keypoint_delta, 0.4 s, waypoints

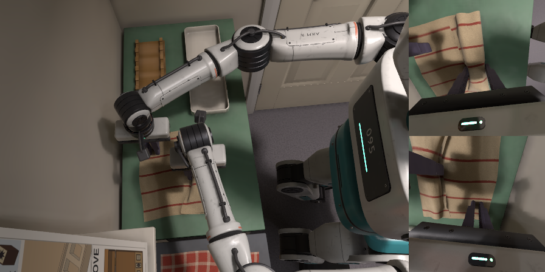R -174 880 325, 0 100 1, -100 0 -6, 12. L -37 879 252, 0 100 0, 100 0 6, 50. Base. Camera 1674, -3 92 38, 100 3 0

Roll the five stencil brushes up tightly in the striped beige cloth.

R500505501500500498500500498 L502500500495501500504501500 B500500500
